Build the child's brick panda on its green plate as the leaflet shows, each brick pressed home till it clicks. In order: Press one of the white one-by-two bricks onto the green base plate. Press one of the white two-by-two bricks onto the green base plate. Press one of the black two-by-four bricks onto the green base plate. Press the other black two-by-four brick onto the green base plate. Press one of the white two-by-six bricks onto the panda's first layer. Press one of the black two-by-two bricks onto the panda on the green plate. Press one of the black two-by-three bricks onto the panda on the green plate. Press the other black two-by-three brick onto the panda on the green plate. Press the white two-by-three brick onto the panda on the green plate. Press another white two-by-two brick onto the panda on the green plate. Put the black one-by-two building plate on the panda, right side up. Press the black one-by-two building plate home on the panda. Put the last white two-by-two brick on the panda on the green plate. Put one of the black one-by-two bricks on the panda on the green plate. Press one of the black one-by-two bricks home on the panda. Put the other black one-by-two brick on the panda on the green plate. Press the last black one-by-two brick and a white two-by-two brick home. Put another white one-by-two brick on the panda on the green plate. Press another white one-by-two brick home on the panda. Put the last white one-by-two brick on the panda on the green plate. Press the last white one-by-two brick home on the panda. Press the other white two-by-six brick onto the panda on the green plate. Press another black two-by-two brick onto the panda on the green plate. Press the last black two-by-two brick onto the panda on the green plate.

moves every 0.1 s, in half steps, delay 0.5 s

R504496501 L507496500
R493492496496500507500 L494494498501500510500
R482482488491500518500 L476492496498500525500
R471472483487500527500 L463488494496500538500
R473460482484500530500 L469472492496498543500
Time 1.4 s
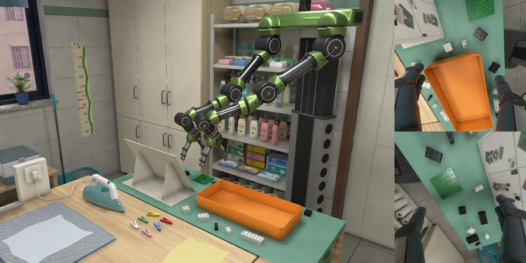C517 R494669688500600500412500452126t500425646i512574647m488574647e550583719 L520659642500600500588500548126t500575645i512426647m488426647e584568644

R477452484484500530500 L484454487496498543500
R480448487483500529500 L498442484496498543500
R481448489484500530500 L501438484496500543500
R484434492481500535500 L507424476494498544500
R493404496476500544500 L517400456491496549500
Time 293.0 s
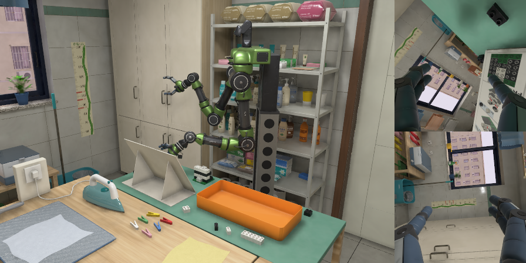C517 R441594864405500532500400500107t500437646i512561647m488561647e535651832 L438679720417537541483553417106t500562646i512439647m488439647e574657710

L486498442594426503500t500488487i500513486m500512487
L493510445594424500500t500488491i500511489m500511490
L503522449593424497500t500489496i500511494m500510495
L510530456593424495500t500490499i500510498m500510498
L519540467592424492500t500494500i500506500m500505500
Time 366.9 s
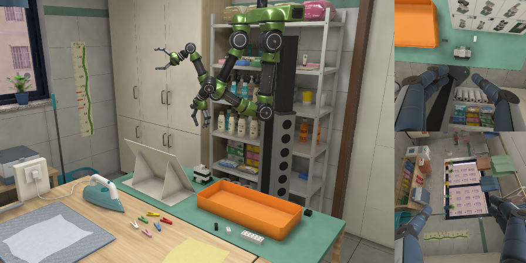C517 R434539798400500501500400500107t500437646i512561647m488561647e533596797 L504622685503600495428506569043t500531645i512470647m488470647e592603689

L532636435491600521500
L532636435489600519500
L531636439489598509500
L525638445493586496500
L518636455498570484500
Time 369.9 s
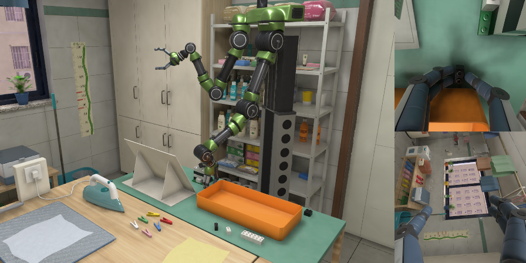C517 R434539798400500501500400500107t500437646i512561647m488561647e533596797 L518704654500600500570500571018t500516646i512481647m488481647e567597674

Lt500483492i500513495m500513495
Lm500514495
L500492500
L500464500498500503500t500485493i500513495
L498434503497500508500
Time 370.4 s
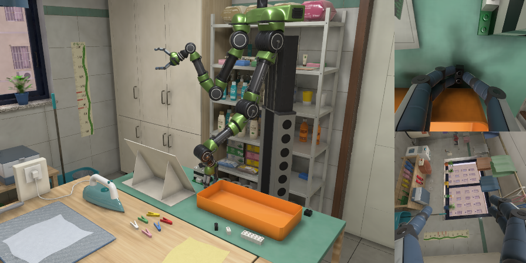C517 R434539798400500501500400500107t500437646i512561647m488561647e533596797 L518704654500600500570500571012t500512646i512484647m488484647e567597674

L488414518496500509500
L473420533496500509500
L462480542499500502500
L459550543502500494500
L468582529
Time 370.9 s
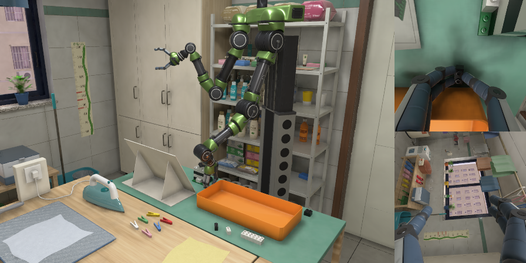C517 R433539798400500501500400500107t500437646i512561647m488561647e533596797 L517702654500600500570500571010t500511645i512484647m488484647e569598675

L483574515
L497546505
hold
hold
hold
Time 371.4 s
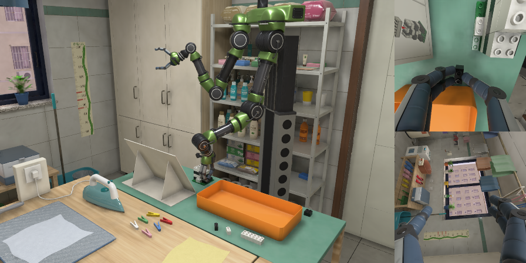C517 R434539798400500501500400500107t500437646i512561647m488561647e533596797 L512694660496600498570504571010t500511645i512484646m488484647e572599679

hold
Lt500487494i500511496m500512495
Lt500495498i500505499m500505499
Lt500501500i500499500m500499500
Lt500502500i500498500m500498500
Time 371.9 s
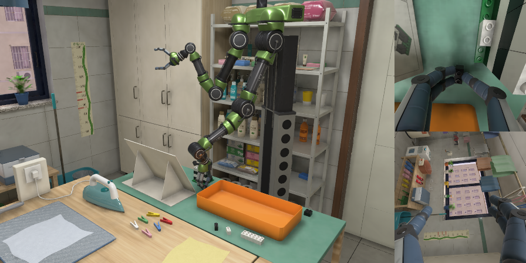C517 R434539798400500501500400500107t500437646i512561647m488561647e533596797 L509704662498600499570502571010t500511645i512484646m488484647e562596676

L504498501t500503500i500497500m500497500
Lt500503500i500496500m500496500
Lt500508500i500494500m500494500
Li500497500m500497500
Li500500499m500499500
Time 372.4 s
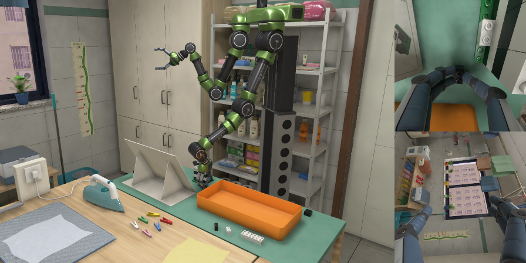C517 R433539798400500501500400500107t500437646i512561647m488561647e533596797 L509704662498600499570502571012t500512645i512483647m488484647e562596676

Li500501500m500501500
Li500501500
hold
hold
hold
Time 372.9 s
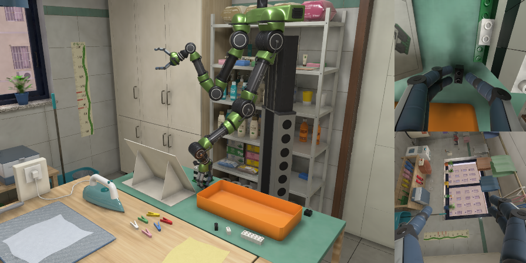C517 R434539798400500501500400500107t500437646i512561647m488561647e533596797 L509704662498600499570502571025t500520646i512478647m488478647e563596676

L502496501
L500480500
L500458500
L503426499498500503500
L504396501496500509500
L506376502494500520500
L508366503491500532500
L509360504488500543500
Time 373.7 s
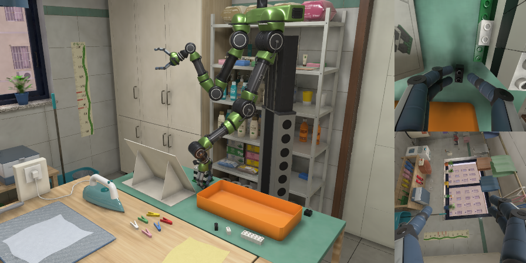C517 R433539798400500501500400500107t500437646i512561647m488561647e533596797 L509702662498600499570502571026t500522646i512479647m488479647e563596676

L509356504486500546500
L507356500486500546500
L507356500486500546500
L506368499488500540500
L504384501491500532500
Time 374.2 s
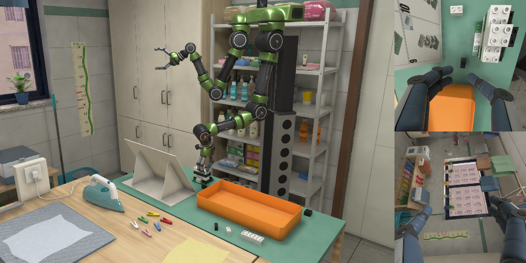C517 R434539798400500501500400500107t500437646i512561647m488561647e533596797 L509678662484599494569515571026t500522646i512479647m488479647e582602684

L503420499494500520500
hold
L500486500499500504500
hold
hold
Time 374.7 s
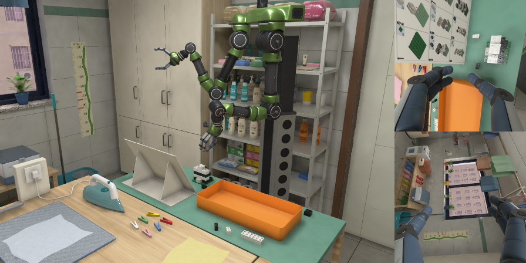C517 R434539798400500501500400500107t500437646i512561647m488561647e533596797 L510647662453587485559544568026t500522646i512479647m488479647e603603693

L503500499
R504502501 L504504501
R504512501e500514500 L504514501e498514499
R503526499e498528499 L503526499e498528499
R503540499e497542501 L501540498e497544498
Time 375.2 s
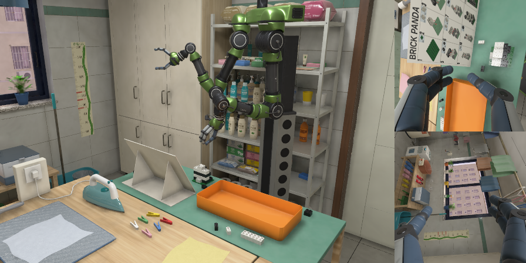C517 R433539798400500501500400500107t500437646i512561647m488561647e533596797 L510639662447583483556549567026t500522646i512479647m488479647e607602694

R503550499e503550499 L500550500e498550499
R503562499e512556501 L502562501e500552500
R503560499e510554499 L502560501e500552500
R504554501e504552501 L503554499e500550500
R504548501e500550500 L503548499e498550499
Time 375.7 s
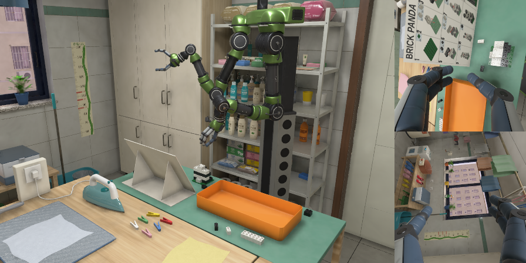C517 R434542798400500501500400500107t500437646i512561647m488561647e534598797 L510642662447583483556549567026t500522646i512479647m488479647e607604695

R502548501e500550500 L503550499e498550499
R502546501e497548501 L502546501e498550499
R502546501e497548501 L502548501e498550499
R503546499e498548499 L502546501e498550499
R503548499e498550499 L503548499e498550499
